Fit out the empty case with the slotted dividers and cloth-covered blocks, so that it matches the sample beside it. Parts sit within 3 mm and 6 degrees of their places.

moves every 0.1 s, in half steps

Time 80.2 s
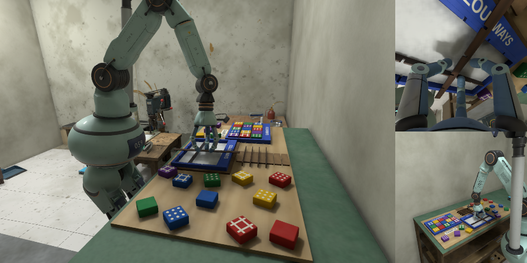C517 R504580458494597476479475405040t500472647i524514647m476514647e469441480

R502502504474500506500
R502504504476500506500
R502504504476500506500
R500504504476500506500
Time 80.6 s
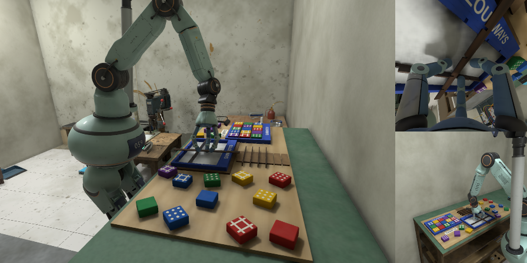C517 R504581458490590458480457412040t500472646i524514647m476514647e473444486

R500502502484500502500
R500502500494500500500
hold
hold
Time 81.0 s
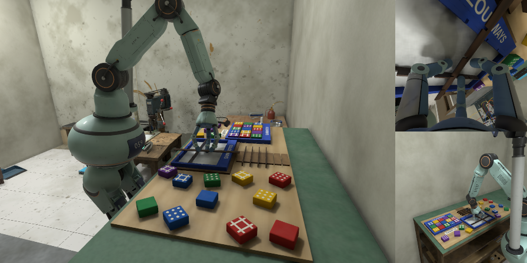C517 R504581458490588454480453414040t500473646i524514647m476514647e475446488

Rt500511501i490494500m510494500
hold
Rt500502499i497498499m503498499
Rt500507497i491494496m510494496
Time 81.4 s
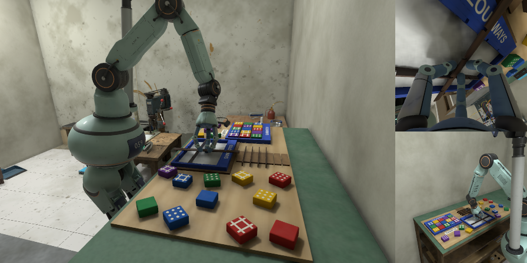C517 R504581458490588454480453414022t500481647i517510647m483510647e475446488

Rt500512495i485491493m515491493
Rt500515494i483490491m517490491
Rt500509496i488493494m512493494
Ri494496497m506496497
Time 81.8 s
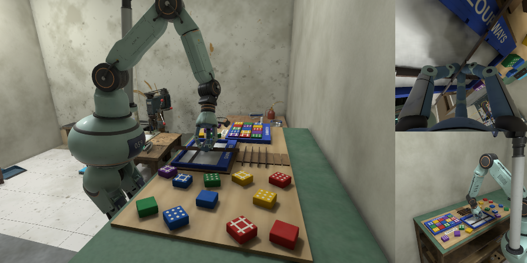C517 R504581458490588454481453414001t500489643i506504642m494504642e475446488

Rt500504499i496497499m504497499
Rt500503499i498498499m502498499
Rt500501500i500499500m500499500
Ri501500500m499500500
